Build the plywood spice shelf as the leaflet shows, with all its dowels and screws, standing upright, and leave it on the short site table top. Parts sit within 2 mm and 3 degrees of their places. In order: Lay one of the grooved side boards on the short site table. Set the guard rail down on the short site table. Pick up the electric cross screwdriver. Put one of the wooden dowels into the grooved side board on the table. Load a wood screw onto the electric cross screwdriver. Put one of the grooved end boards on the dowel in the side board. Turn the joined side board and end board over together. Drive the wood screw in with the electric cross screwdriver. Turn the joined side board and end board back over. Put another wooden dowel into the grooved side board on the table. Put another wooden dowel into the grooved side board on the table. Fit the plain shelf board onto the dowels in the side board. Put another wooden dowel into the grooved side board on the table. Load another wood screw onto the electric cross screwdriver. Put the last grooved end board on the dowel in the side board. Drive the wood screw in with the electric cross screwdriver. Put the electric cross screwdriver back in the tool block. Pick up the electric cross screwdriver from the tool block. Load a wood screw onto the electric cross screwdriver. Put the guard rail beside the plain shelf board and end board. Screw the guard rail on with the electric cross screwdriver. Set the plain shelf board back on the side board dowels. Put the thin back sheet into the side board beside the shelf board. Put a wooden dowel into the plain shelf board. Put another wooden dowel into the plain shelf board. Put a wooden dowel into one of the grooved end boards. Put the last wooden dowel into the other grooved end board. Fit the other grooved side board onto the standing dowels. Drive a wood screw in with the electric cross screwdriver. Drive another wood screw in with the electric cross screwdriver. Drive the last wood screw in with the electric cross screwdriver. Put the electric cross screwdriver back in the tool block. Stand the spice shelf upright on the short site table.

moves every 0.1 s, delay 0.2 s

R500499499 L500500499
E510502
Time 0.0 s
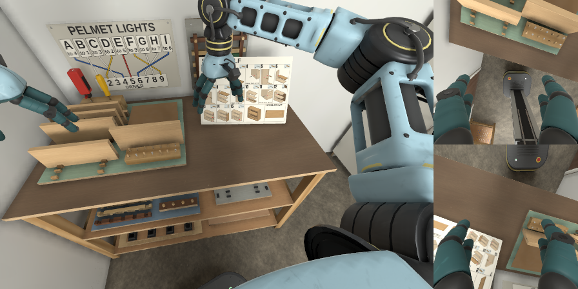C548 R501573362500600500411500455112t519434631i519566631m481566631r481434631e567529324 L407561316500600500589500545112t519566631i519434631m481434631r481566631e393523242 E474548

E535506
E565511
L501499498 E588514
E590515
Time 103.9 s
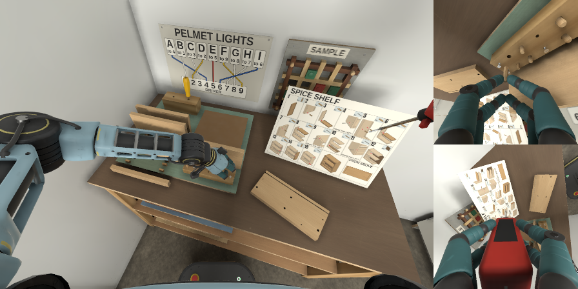C552 R601544306500588547436536432030t519478630i519524630m481526630r481475630e628546230 L510638333547584527451500587004t519509631i519490632m481494630r481507630e416562299 E500552

Ri502448458m502446453r502553451 B470459511
Ri502448458m502446453r502553451 B467454513
Ri502448458m502446453r502553451 B464449514
Ri502448458m502446453r502553451 B461446515
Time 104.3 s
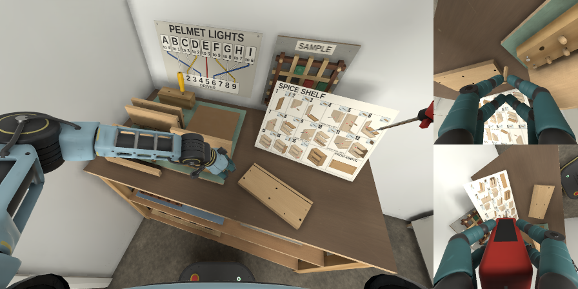C552 R601544307500588547436536432030t519478630i519524630m481526630r481475630e625547231 L510637334547584527451500587004t519509631i519490632m481494630r481507630e414562301 E500552

Ri502448458m502446453r502553451 B459444515
Ri502448458m502446453r502553451 B459442516
Ri502448458m502446453r502553451 B459441516
Ri502448458m502446453r502553451 B459442516
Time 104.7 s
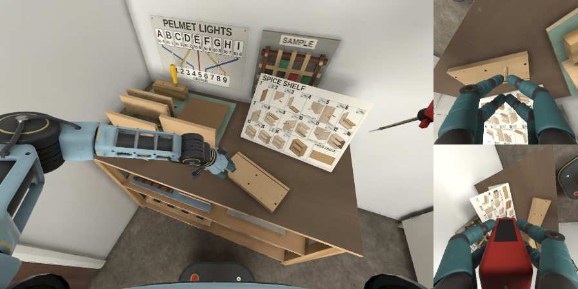C552 R600544307500588547436536432030t519478630i519524630m481526630r481475630e627547230 L509637334547584527451500587004t519509631i519490632m481494630r481507630e415562299 E500552

Ri502448458m502446453r502553451 B460444515
Ri502448458m502446453r502553451 B462447515
Ri502448458m502446453r502553451 B464450514
Ri502448458m502446453r502553451 B467454512
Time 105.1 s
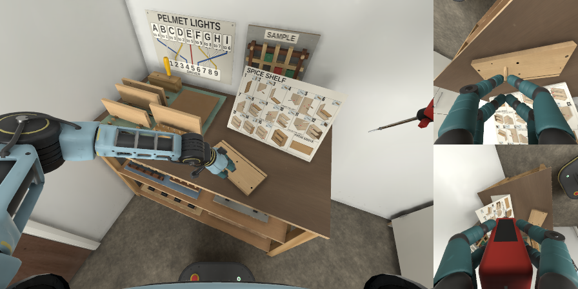C552 R600545307500588547436536432030t519478630i519524630m481526630r481475630e624547233 L509637334547584527451500587004t519509631i519490632m481494630r481507630e413562302 E500552

Ri502448458m502446453r502553451 B471460511
Ri502448458m502446453r502553451 B476466509
Ri502448458m502446453r502553451 B480473508
Ri502448458m502446453r502553451 B485480506
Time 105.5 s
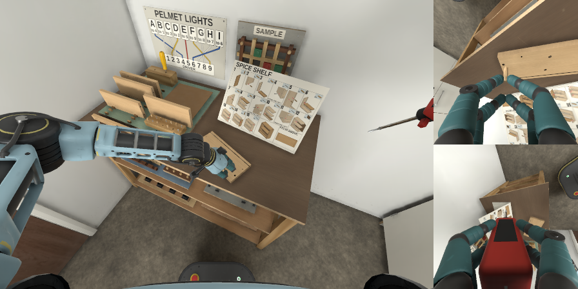C552 R600545307500588547436536432030t519478630i519524630m481526630r481475630e625547233 L509637334547584527451500587004t519509631i519490632m481494630r481507630e413562302 E500552

Ri502448458m502446453r502553451 B491488503
Ri502448458m502446453r502553451 B496495501
Ri502448458m502446453r502553451
Ri502448458m502446453r502553451
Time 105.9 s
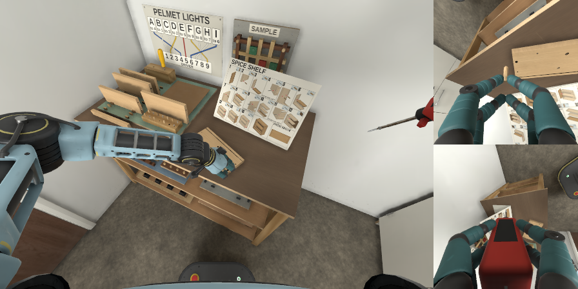C552 R600544307500588547436536432030t519478630i519524630m481526630r481475630e626547232 L509637334547584527451500587004t519509631i519490632m481494630r481507630e414562300 E500552

Ri502448458m502446453r502553451
Ri502448458m502446453r502553451
Ri502448458m502446453r502553451
Ri502448458m502446453r502553451
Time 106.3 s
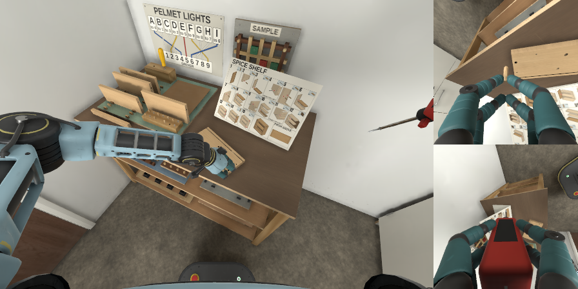C552 R600544307500588547436536432030t519478630i519524630m481526630r481475630e628547231 L509637334547584527451500587004t519509631i519490632m481494630r481507630e416562299 E500552

Ri502448458m502446453r502553451
Ri502448458m502446453r502553451
Ri502448458m502446453r502553451
Ri502448458m502446453r502553451
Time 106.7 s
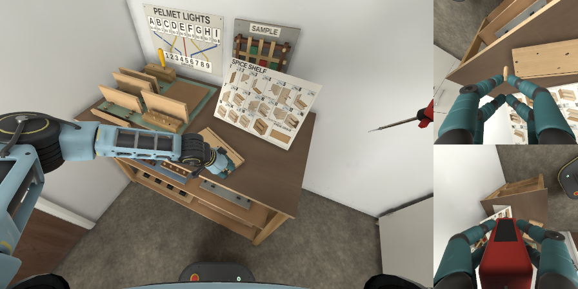C552 R600544307500588547436536432030t519478630i519524630m481526630r481475630e627547231 L509637334547584527451500587004t519509631i519490632m481494630r481507630e415562299 E500552

Ri502448458m502446453r502553451
Ri502448458m502446453r502553451
Ri502448458m502446453r502553451 L503503508500495500500
Ri502448458m502446453r502553451 L511510526500487500500
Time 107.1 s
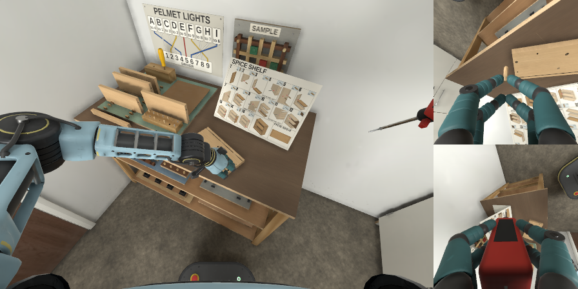C552 R600544307500588547436536432030t519478630i519524630m481526630r481475630e627547231 L509637334547584527451500587004t519509631i519490632m481494630r481507630e415562299 E500552

Ri502448458m502446453r502553451 L515520533500483500500
Ri502448458m502446453r502553451 L513528528501486500500t500496499i500509497m500504499r500496499
Ri502448458m502446453r502553451 L507526517501491499500i500510496m500505498r500495498
Ri502448458m502446453r502553451 L502516507t500495499m500506498r500494498
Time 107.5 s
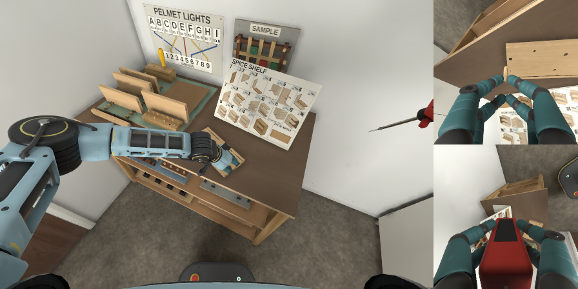C552 R600544307500588547436536432030t519478630i519524630m481526630r481475630e627547231 L513642342543584532440500580004t519509631i519490632m481494630r481507630e421565301 E500552

Ri502448458m502446453r502553451 Lt500493497i500511495m500507497r500493497
Rt499535482i502448458m502446453r502553451 Li500509496m500506498r500494498
Ri502448458m502446453r502553451 Lt500496498i499507497m500503499r500497499
Ri502448458m502446453r502553451
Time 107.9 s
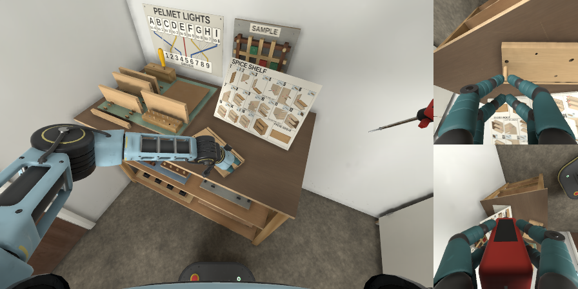C552 R600544307500588547436536432030t519478630i519524630m481526630r481475630e627547231 L514647345542584535435500576003t519509632i519490631m481494630r481506630e426570300 E500552

Ri502448458m502446453r502553451 L499503499e503498501
Ri502448458m502446453r502553451 L498507499501500501500
Ri502448459m502446454r502553451 L497509499
Ri502448459m502446454r502553451 L497509499
